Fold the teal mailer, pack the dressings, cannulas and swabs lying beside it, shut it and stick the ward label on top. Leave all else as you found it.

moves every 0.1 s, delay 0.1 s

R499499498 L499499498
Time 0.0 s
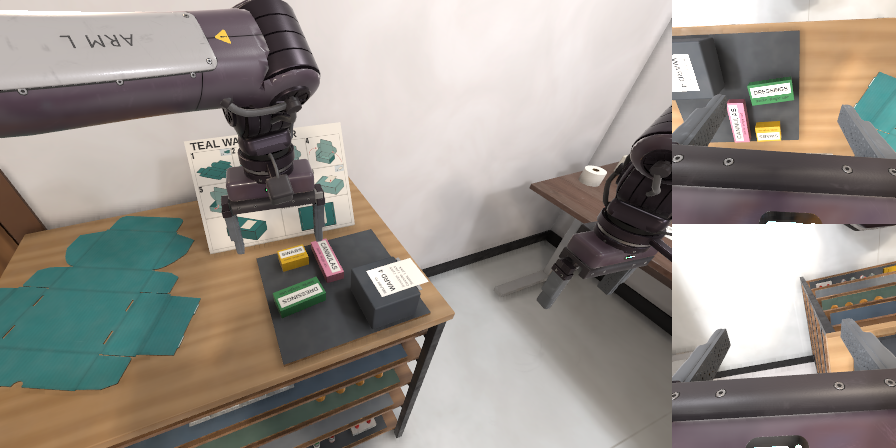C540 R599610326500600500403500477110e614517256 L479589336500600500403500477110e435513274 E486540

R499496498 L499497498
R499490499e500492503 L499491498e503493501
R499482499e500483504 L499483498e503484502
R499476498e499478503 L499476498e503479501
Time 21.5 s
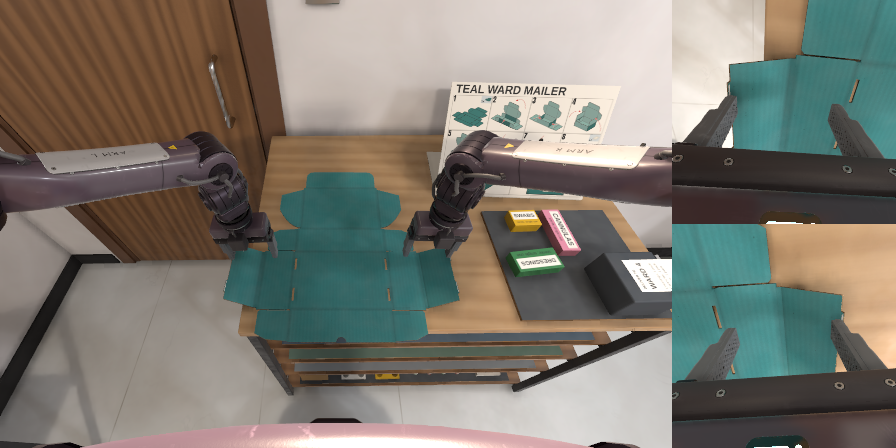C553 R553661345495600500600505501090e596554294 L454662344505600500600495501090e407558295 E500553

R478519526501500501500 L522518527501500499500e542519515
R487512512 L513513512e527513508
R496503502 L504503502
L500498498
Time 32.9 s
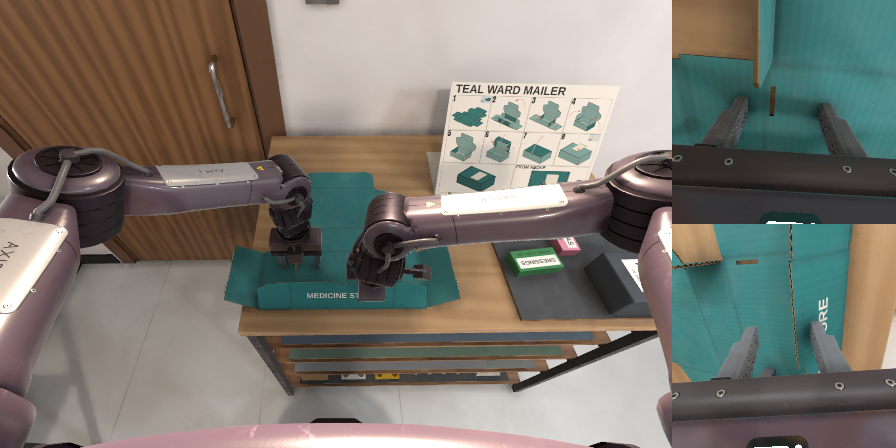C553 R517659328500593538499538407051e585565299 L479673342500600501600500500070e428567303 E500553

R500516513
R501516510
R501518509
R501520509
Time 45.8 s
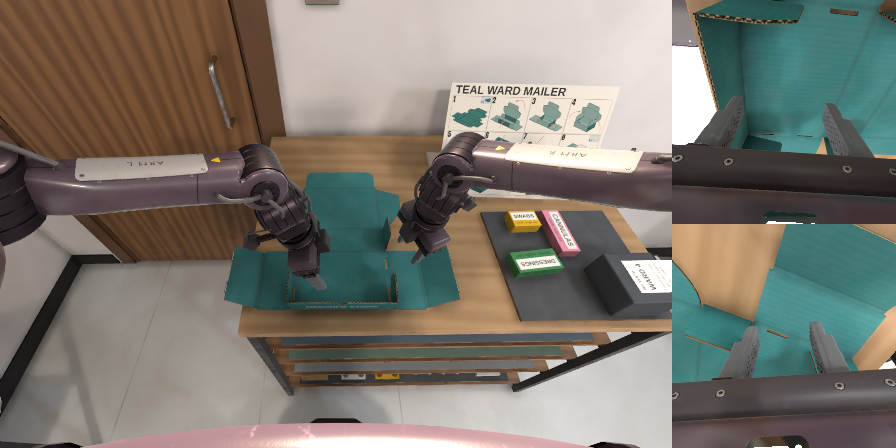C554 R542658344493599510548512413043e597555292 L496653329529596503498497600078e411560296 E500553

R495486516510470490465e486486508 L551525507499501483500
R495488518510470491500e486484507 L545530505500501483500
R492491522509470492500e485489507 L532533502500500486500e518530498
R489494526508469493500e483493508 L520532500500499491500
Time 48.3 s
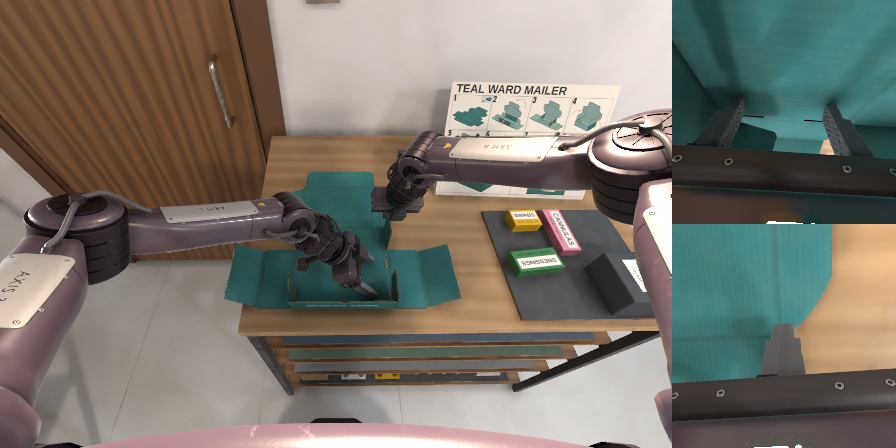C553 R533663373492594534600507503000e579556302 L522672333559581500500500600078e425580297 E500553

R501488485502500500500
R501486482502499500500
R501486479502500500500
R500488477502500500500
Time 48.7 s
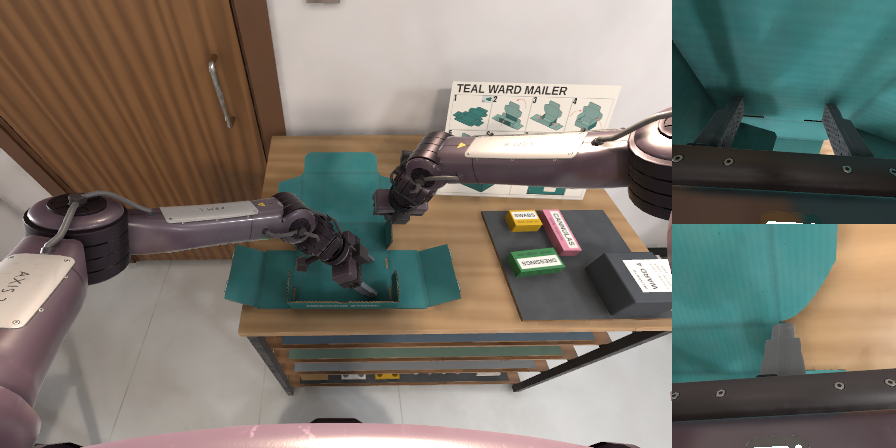C553 R533657368492592538600507504000e585552300 L522672333559581500500500600078e425580297 E500553

R501492473501499500500
R501496471501500500500
R501500469501500499500
R502507469500499499500
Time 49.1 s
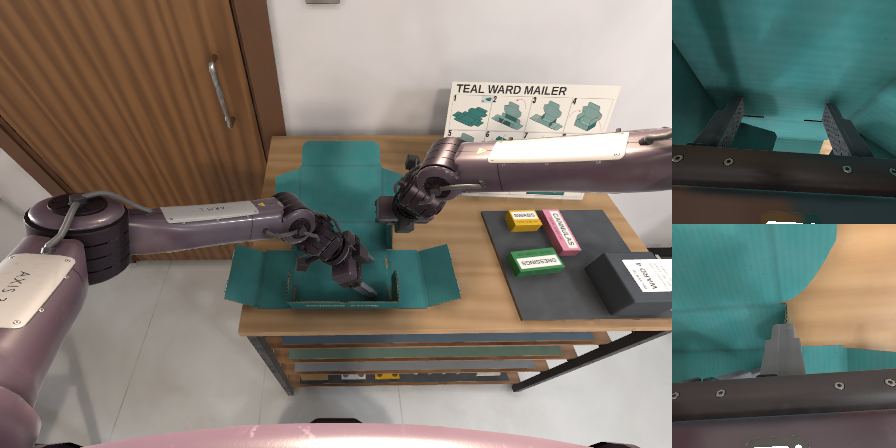C553 R533651359492590544600507503000e592548296 L522672333559581500500500600078e425580298 E500553

R502511472500499500500
R502514474500500499500
R502516477500500499500
R502517482
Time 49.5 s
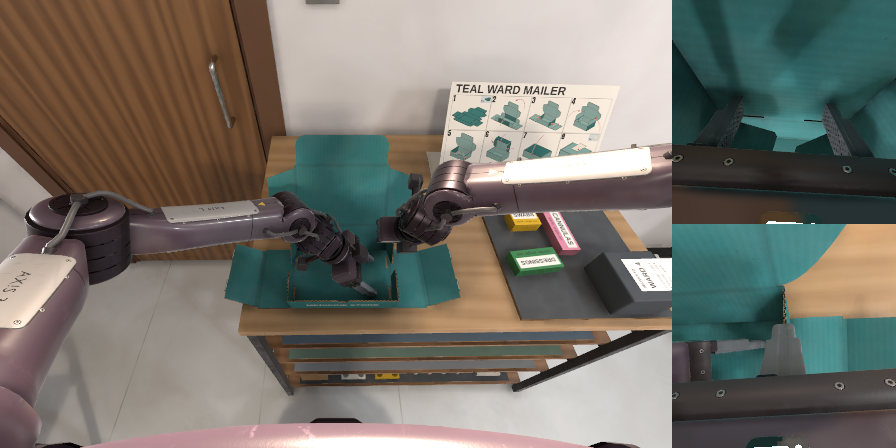C553 R533653348492588546600507504000e597548294 L522672334559581500500500600078e425580298 E500553

R502516487500500500500
R502513494 L499509498
hold
hold
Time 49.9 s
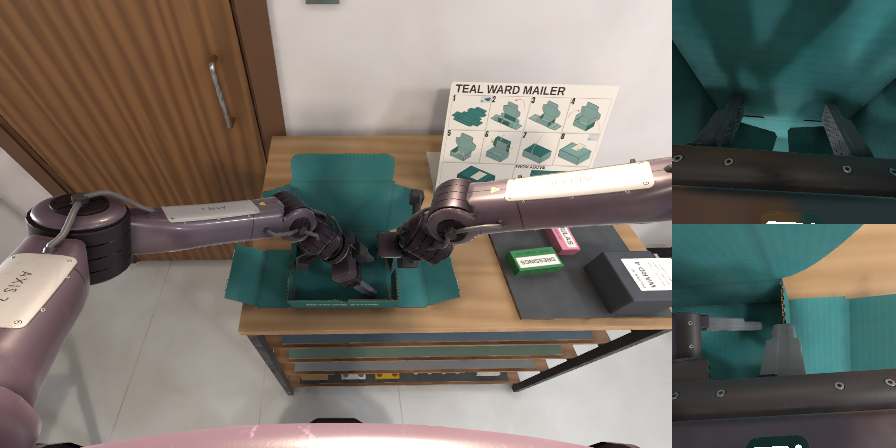C553 R533656343491588547600507505000e598550294 L522672335559581500500500600078e425580299 E500553

hold
R502506503 L490490498503502503500
L481473498507506506460
L477466501513513508460
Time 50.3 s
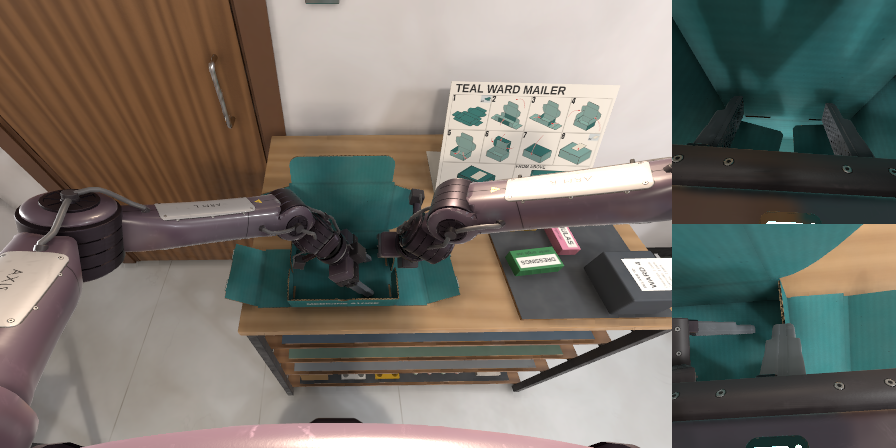C553 R533656343492588546600507504000e598550293 L519668333556583501502497600078e423578298 E500553

L473472497518518511460
L471476496521521512500e487465502
L471479497522522513469
L471483499521522515500
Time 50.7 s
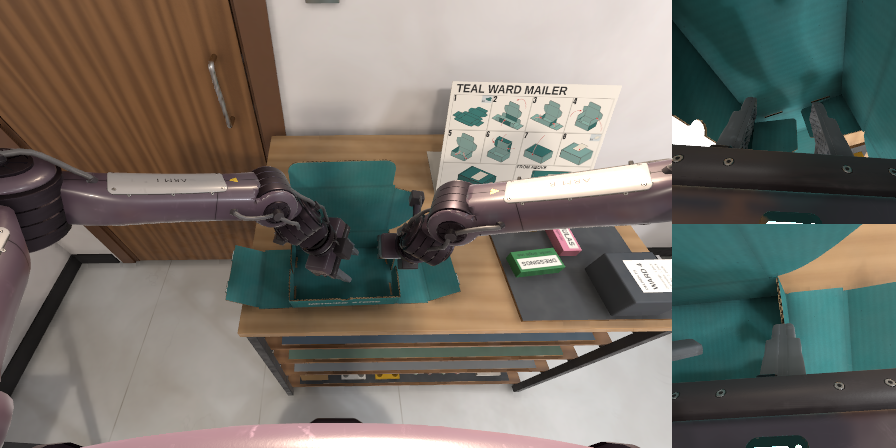C553 R533657342492588547600507504000e598551292 L509658332545589510528476593052e415564298 E500553

L471488500519523516500
L472492502518523517500
R500501499 L472494502517523519500
L472495501516523520500
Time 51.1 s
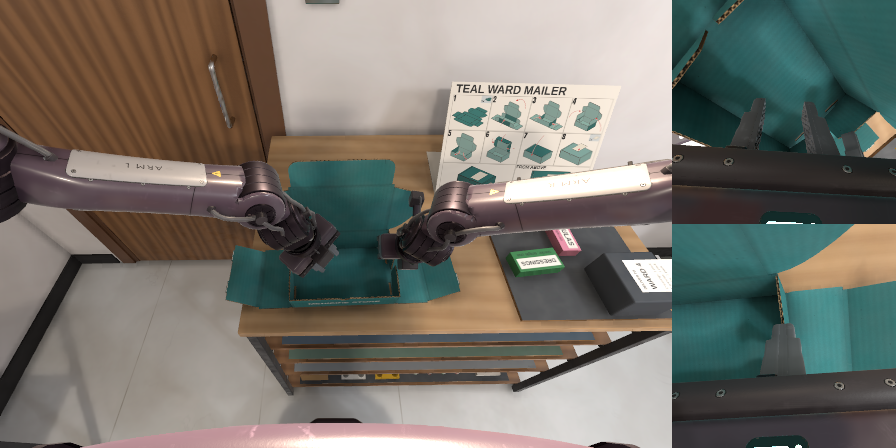C553 R533657343492588547600507504000e598551292 L495652333527593526569462562036e412553298 E500553

L472496502516523519500e505481501
L473498502516523520500e507481501
L474501502515523521500e506493502
L476508502512521522500e505507503
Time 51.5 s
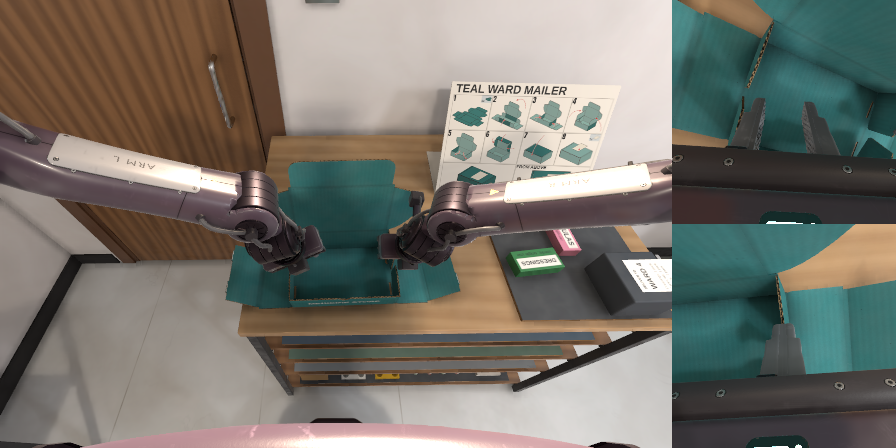C553 R533657342492588547600507504000e598551292 L483650334511590542594477524036e414544298 E500553

L479513501510518521500e504517503
L488509500506511513500e503514503
L496503500e502505502
L500500500e501502501
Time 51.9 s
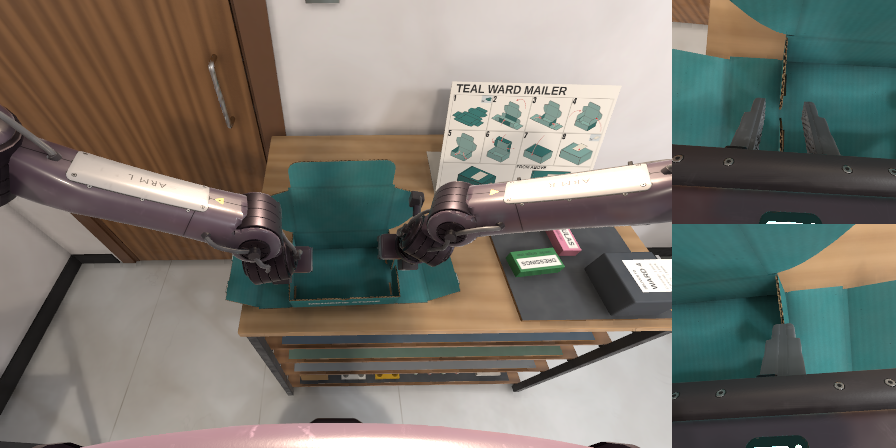C553 R533657342492588546600507504000e598551292 L475654335500586552600500500036e415548299 E500553

L501500499500500500500
L500502500
L501517505500498500500
L501533510500496500500e506531504
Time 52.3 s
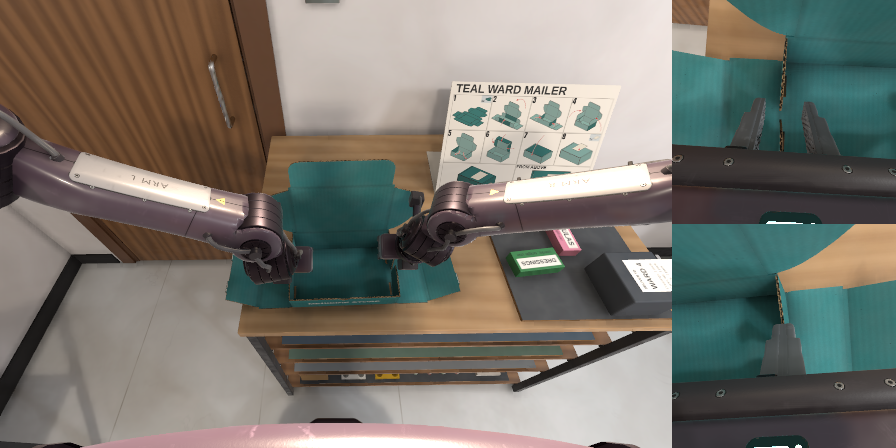C553 R533657342492588547600507504000e598551292 L476656336500586552600500501036e415548299 E500553

L501533510e504532501
L499525509500499500496
L499515506
L500508504501500500488
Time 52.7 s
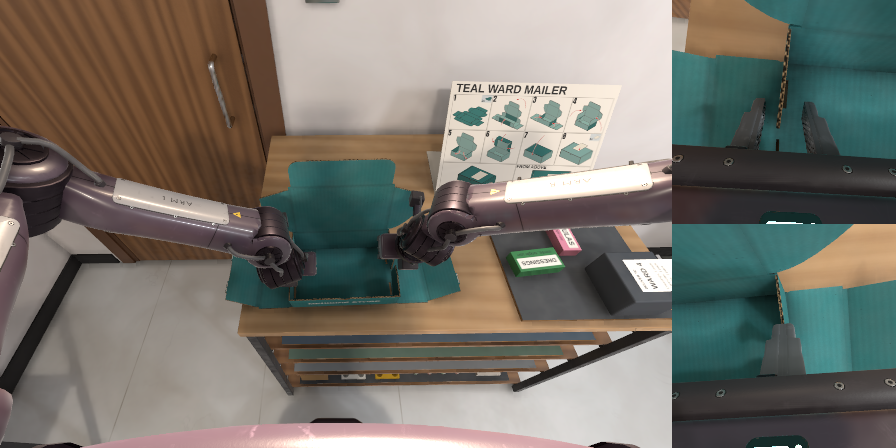C553 R533657342492588546600507504000e598551292 L476668341498586551600500504036e418559300 E500553

L500507502
L499508502500500500468
hold
hold
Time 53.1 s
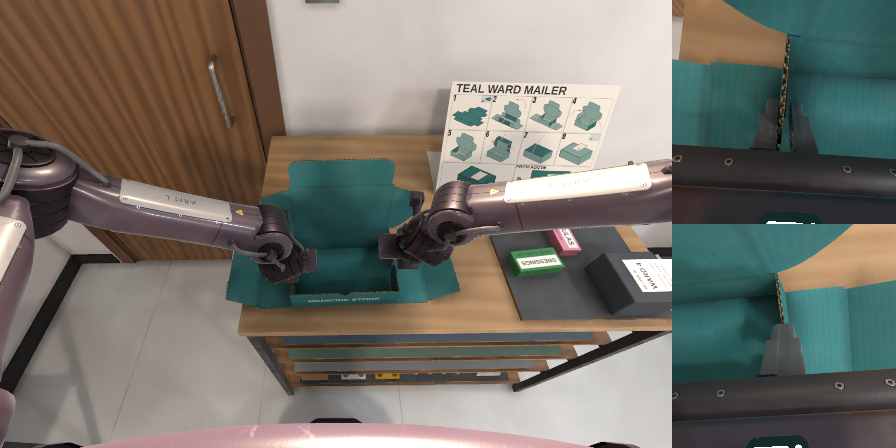C553 R533657343492588547600507504000e598551293 L476670343498587550600500504004e419560300 E500553

hold
hold
hold
R512490499498498503500e520501487
R525481500495495507500e538498471
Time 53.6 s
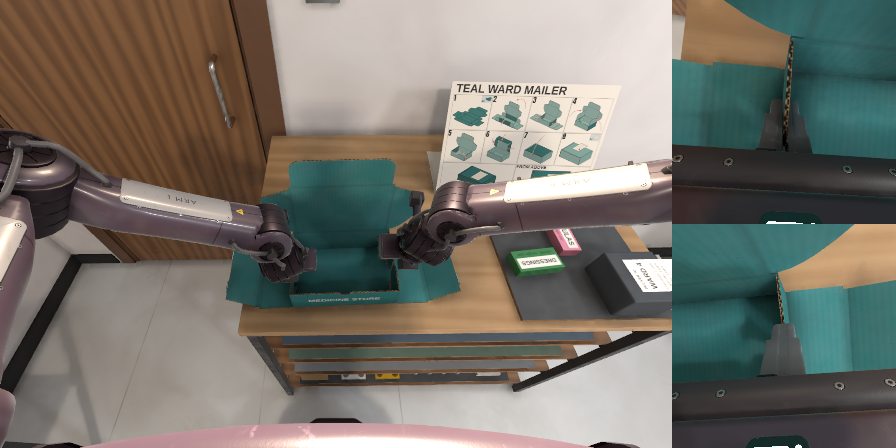C553 R533657343492588547600507504000e598551293 L476670343497587550600500505002e419560300 E500553

R536486504492493512500e540499465
R543498508490491515500
R546508508490492517500e526513471
R546513505490493517500e516517480
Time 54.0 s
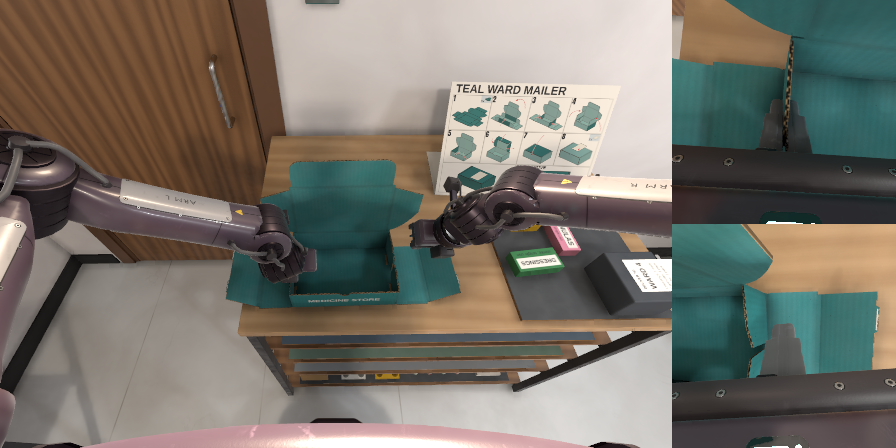C553 R548653345473590534596524513000e614551278 L475670343498587550600500504002e418560300 E500553

R545515502492494518500e508514488
R543517502495494518500
R534525500498495517500
R523529500499496515500
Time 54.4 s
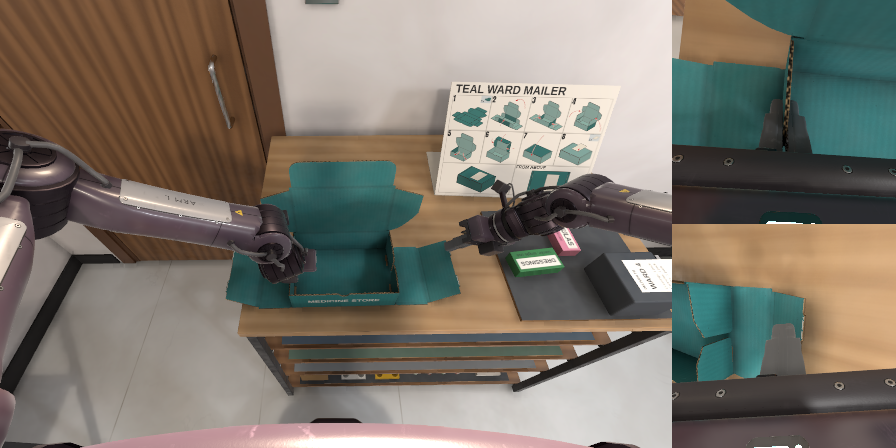C553 R568660346447582520585550517000e619557271 L475670343498587550600500504002e418560300 E500553

R511519499499497509500
R502505499500499503500
hold
hold
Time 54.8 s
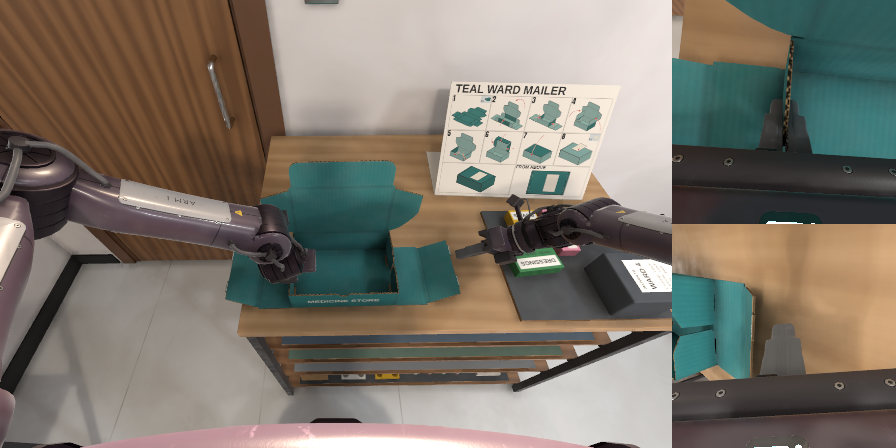C553 R575669347434574516575562520000e616565273 L475670343498587550600500504002e418560300 E500553

hold
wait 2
R498499498
hold
hold
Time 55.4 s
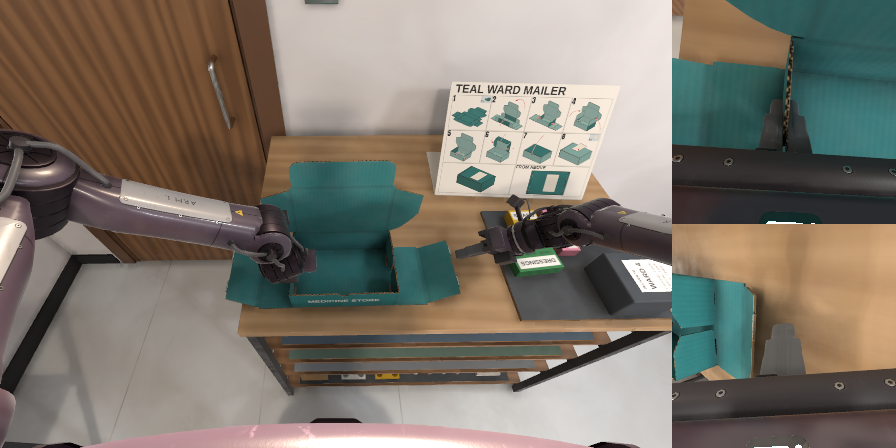C553 R575668347435574517576562520000e617565273 L475670343498587550600500504002e418560300 E500553

hold
R493504498
R486507497500501501500
R480505497500500505500
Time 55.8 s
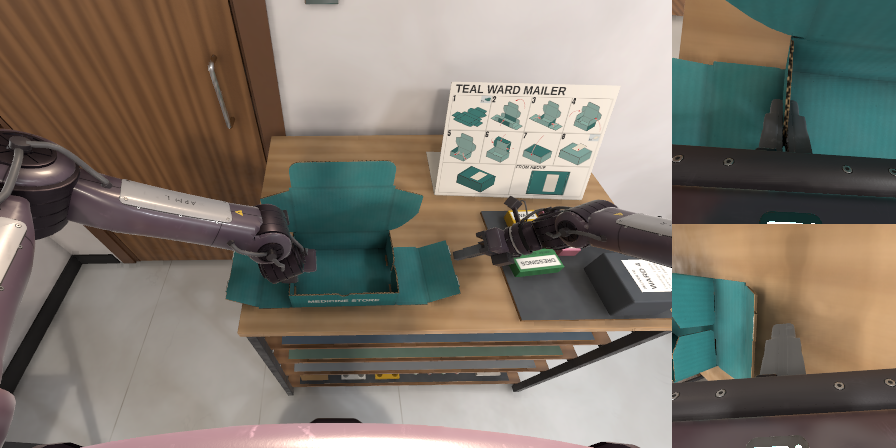C553 R573670346435574517575563520000e617565273 L475670343498587550600500504002e418560300 E500553

R477500498500498508500
R479493498500498505500
R483486499
R483482499501500500500
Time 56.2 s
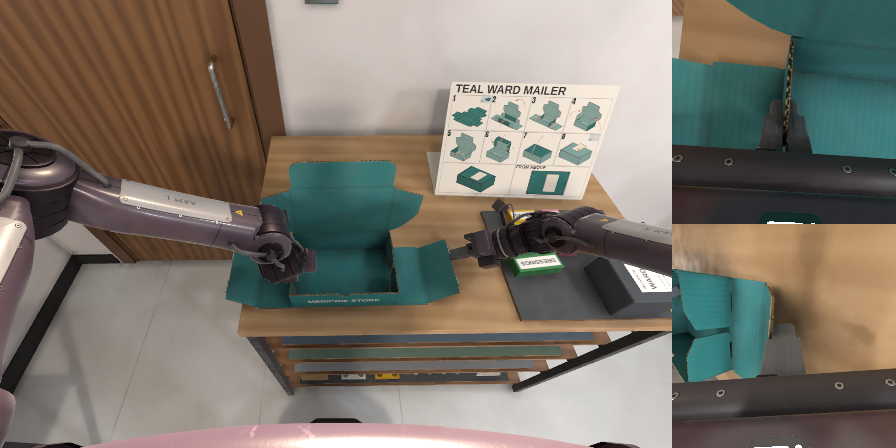C553 R564669345429568516570568521000e615568274 L475670343498587550600500504002e418560300 E500553

R483481499502500500510
R481480499504501496509
R482482499505503491524
R483483500506503490500
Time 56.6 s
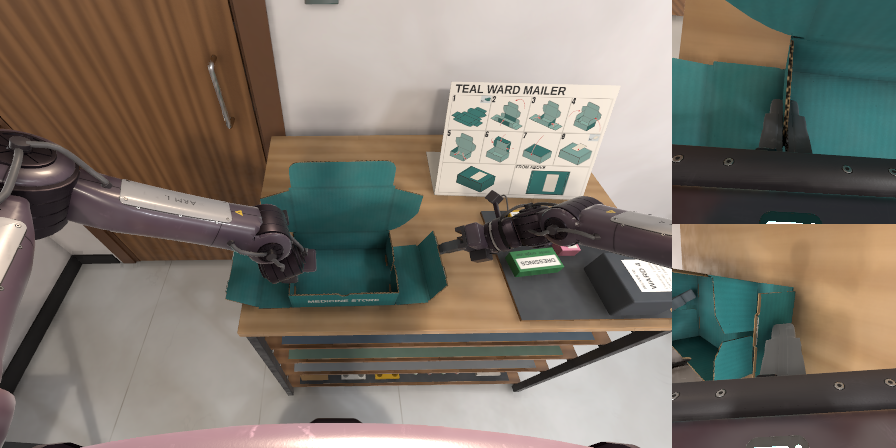C553 R557661345432571520574564523004e618564271 L475670343498587550600500504002e418560300 E500553

R483484500506503490530
R484485500507504490500
R484488500507504490527
R484491500507504490500e497493506
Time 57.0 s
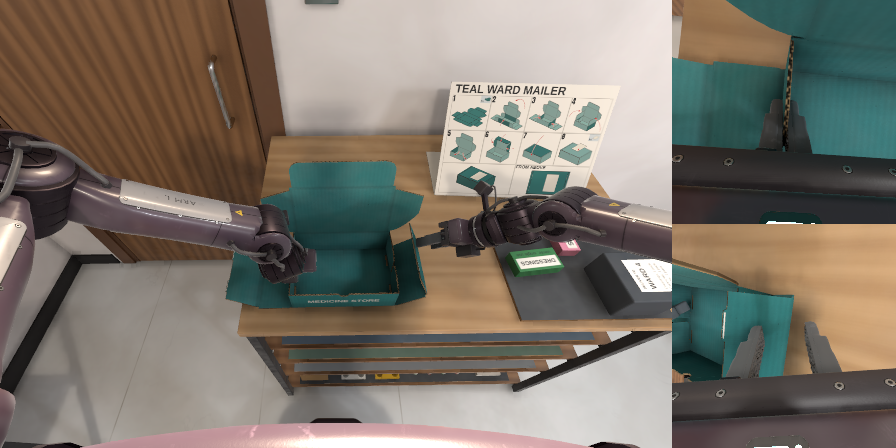C553 R551654346446578531584549523046e621559268 L476670343498587550600500504002e418560300 E500553

R482493499507505489513
R481495499507506488500
R480497498506506487504
R479498497505508485500
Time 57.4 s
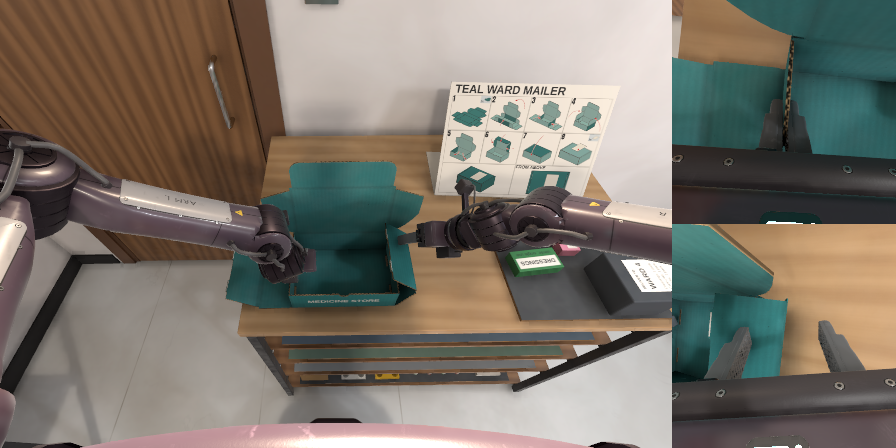C553 R543652346462582544593532520070e619557271 L476670343498587550600500504002e418560300 E500553

R478500496503509484500
R478503496501508485500
R479504496501507486496
R481505497501506489500
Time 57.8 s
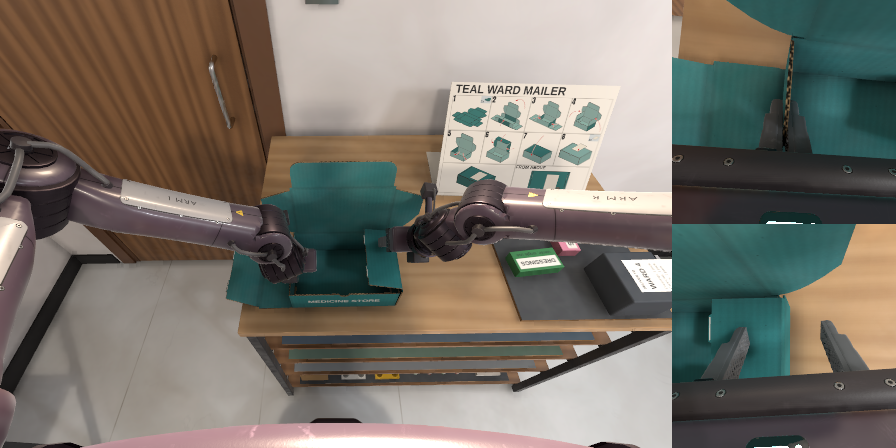C553 R534652345487585551599510509070e609557283 L476670343498587550600500504002e419560300 E500553

R482507497500504493492
R488511498499502496500
R493515498499501498494
R498515499
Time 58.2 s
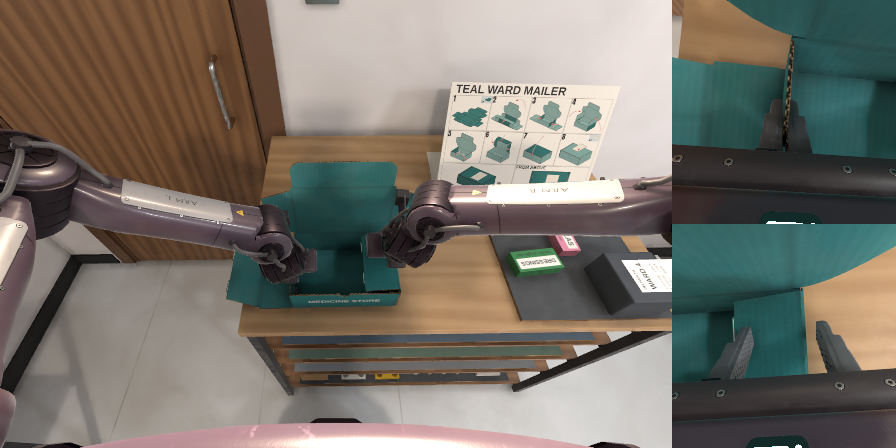C553 R528656344498586552600500504056e597560293 L476670343498587550600500504002e419560300 E500553

R502514499500500500492
R504511499e499503500
R505510499500499500487e500500500
R505510500
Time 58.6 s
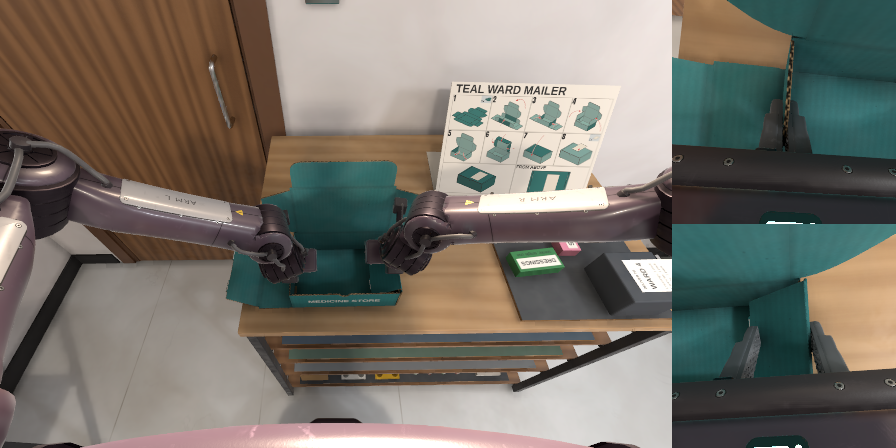C553 R529661344498585552600500503042e595562294 L476670343498587550600500504002e419560300 E500553

R504510499499500500490
R505510499499500500488
R504509499500500500490
R505509499500500500489
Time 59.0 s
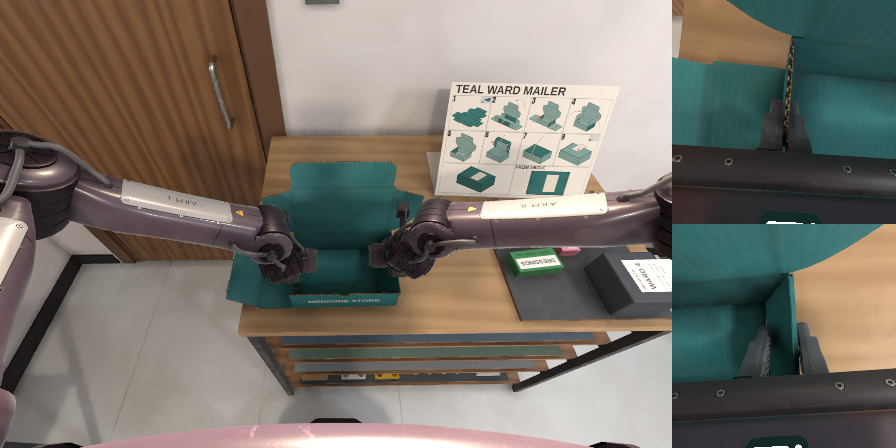C553 R531665344498585552600500504023e596563293 L476670343498587550600500504002e419561300 E500553

R504509499499499500490
R503509499499499500491
R501508499
R500507499
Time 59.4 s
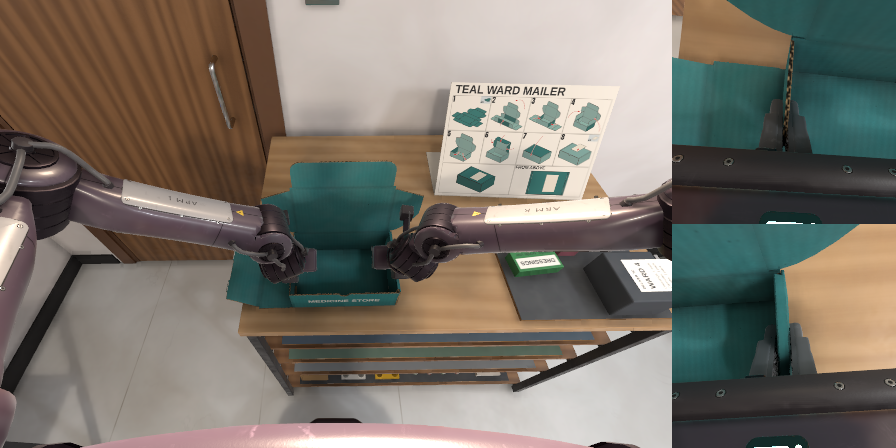C553 R533666345497585553600501503011e597564293 L476670344498587550600500504002e419561301 E500553

R500506499498500499496
R500506499498500499496
hold
R499505499499499500500
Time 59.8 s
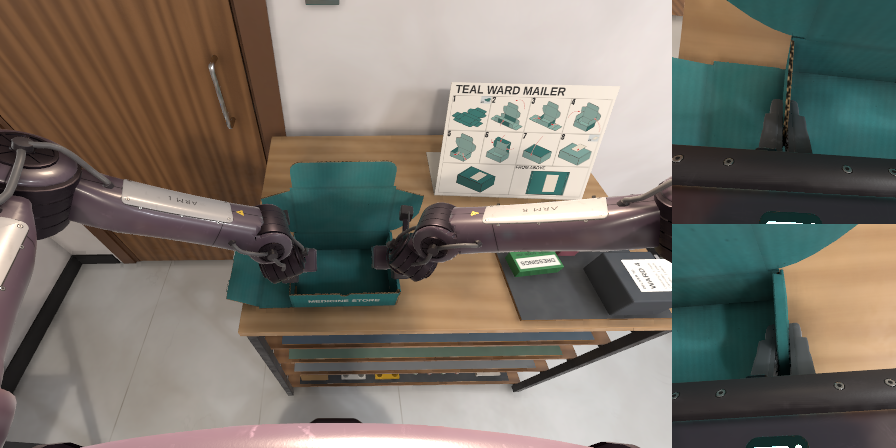C553 R533667345498585552600500503009e597564293 L476670344498587550600500504002e419561301 E500553

hold
hold
hold
hold
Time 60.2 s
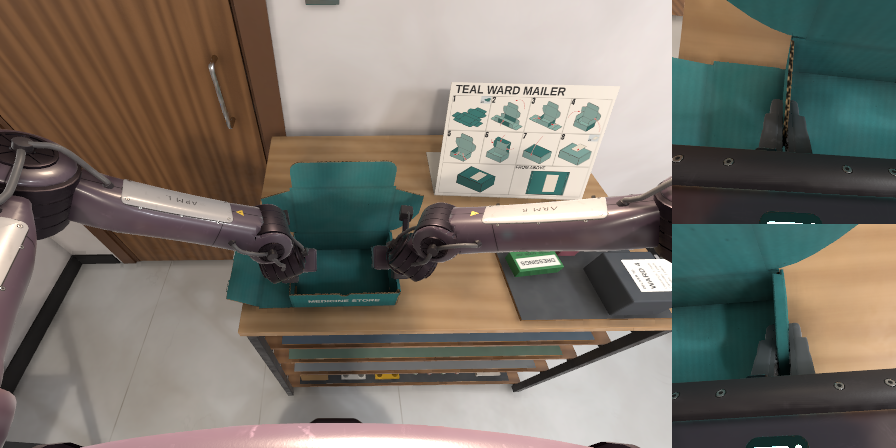C553 R533667345498585552600500503009e597564293 L476670344498587550600500504002e419561301 E500553

hold
R499505499
R499506499
R499509499
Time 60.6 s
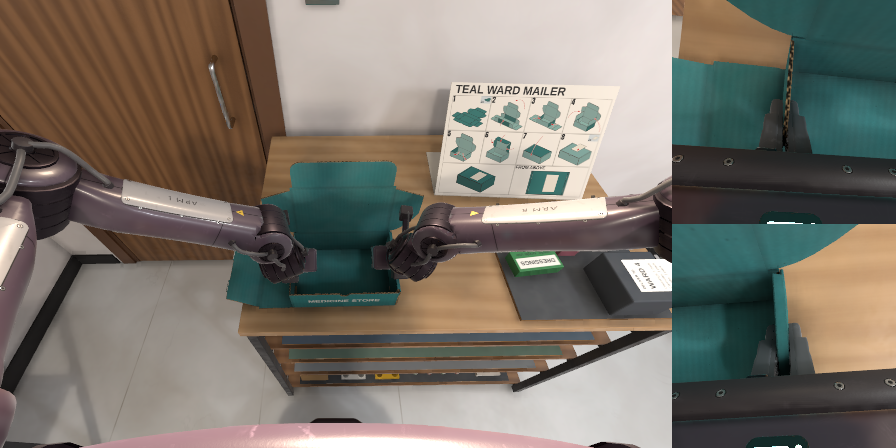C553 R533667345499585552600500503009e597564293 L476670344498587550600500504002e419561301 E500553

R499512499
R499514499
R499514498
R499516498
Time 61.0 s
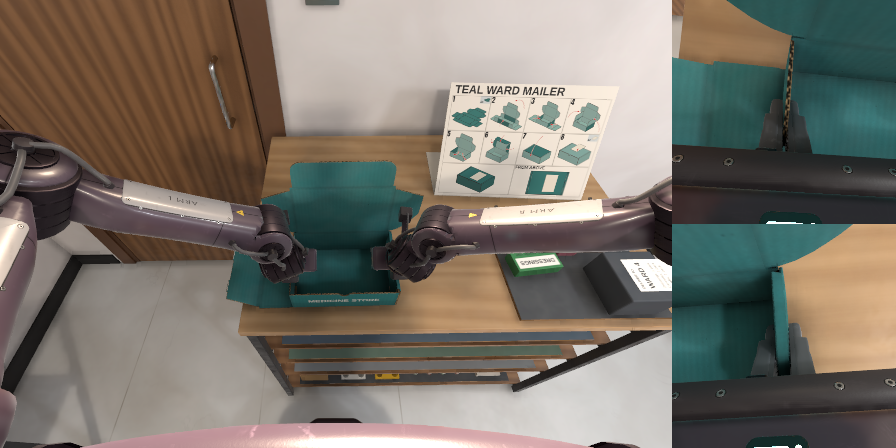C553 R533668346499585553600500503009e596565294 L476670344498587550600500504002e419561301 E500553

R499517498
R499518498
R499518499500499500507
R499517499502499500500
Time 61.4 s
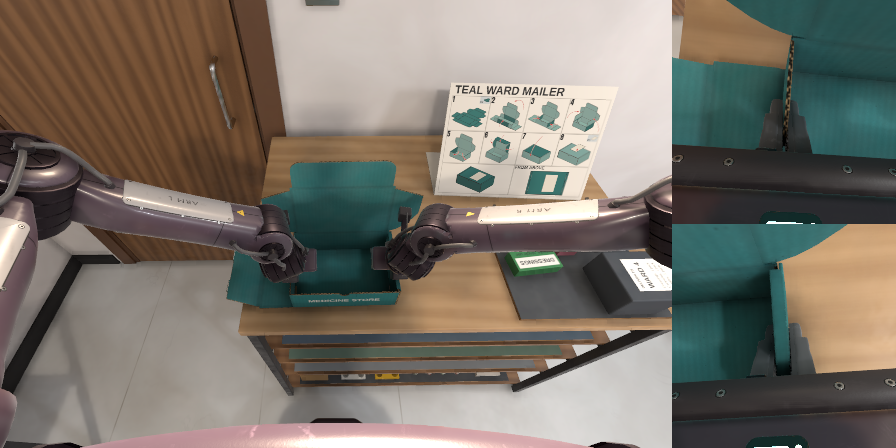C553 R533670346499587550600500503010e596566294 L476670344498587550600500504002e419561302 E500553

R499518499
R499518500
R499517500504499501510
R499516501505499501503
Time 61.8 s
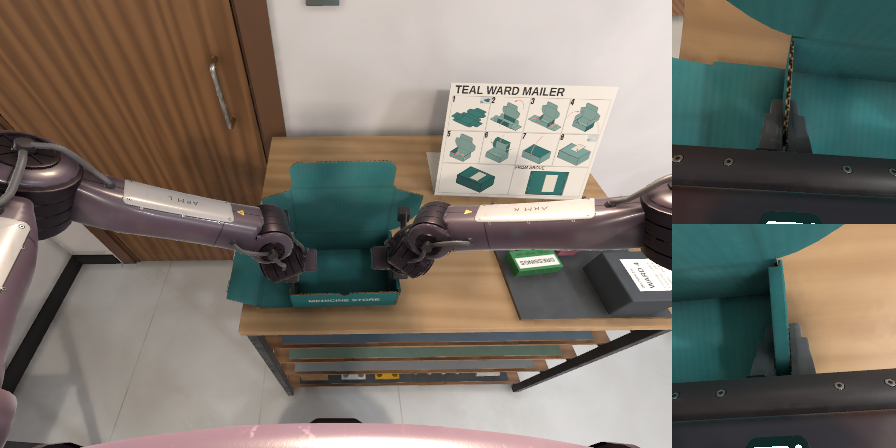C553 R533670345499588547600500503016e595566295 L476670344498587550600500504002e419561302 E500553

hold
hold
hold
hold
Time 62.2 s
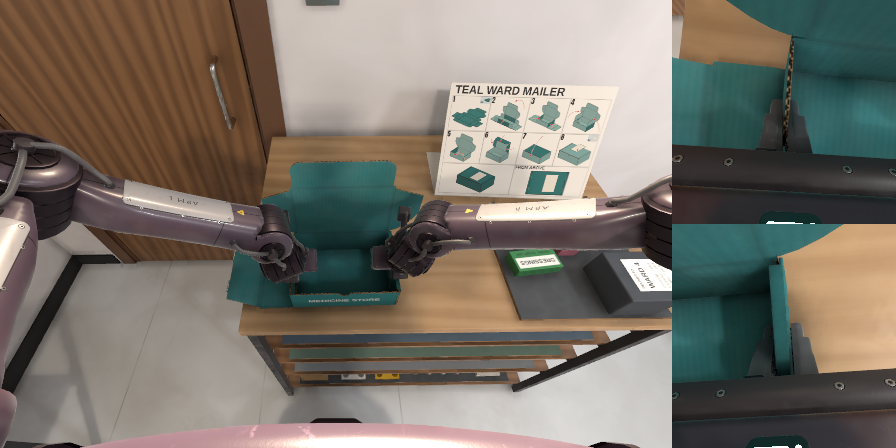C553 R533671345498589546600501503013e595566294 L476670344498587550600500504002e419561302 E500553

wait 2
R501511502508500499487
R501508502
R501505502
R500502502 L499504499502500500520
R499502501
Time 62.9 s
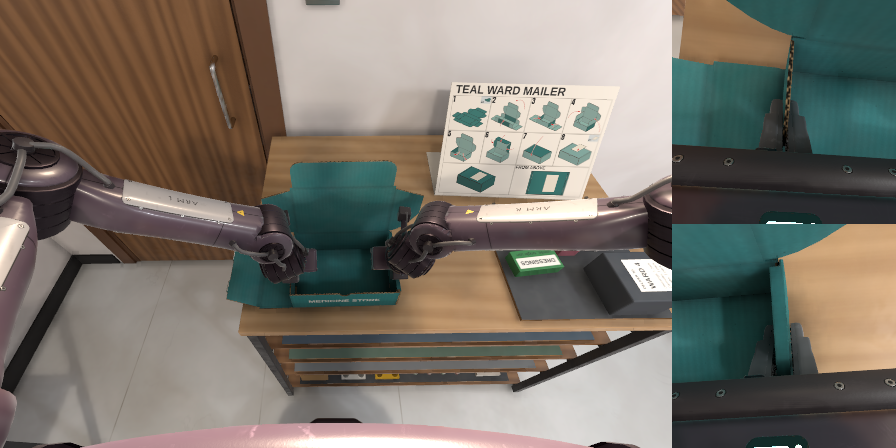C553 R533670345499588547600500503010e596566294 L476670344498587550600500504002e419561301 E500553

hold
hold
hold
hold
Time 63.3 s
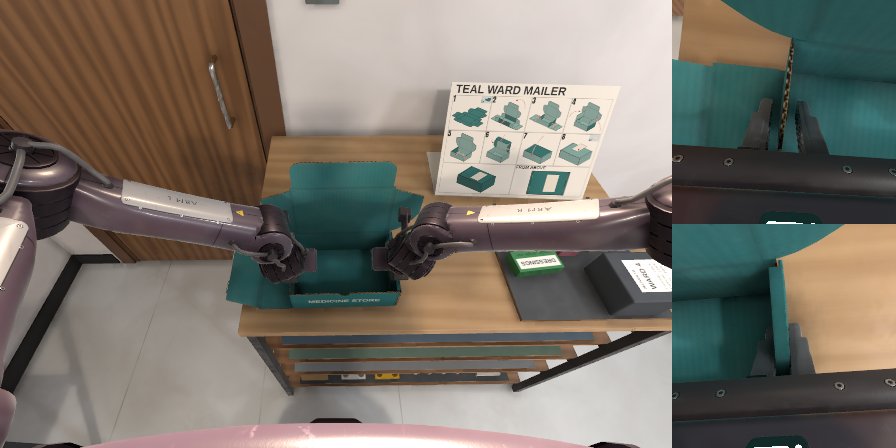C553 R533670344499588548600500503009e596566293 L476670343498587550600500504022e419561300 E500553

L499500497
L498481495
L496460493502501499500
R500503501505500500500 L488457495498503494500
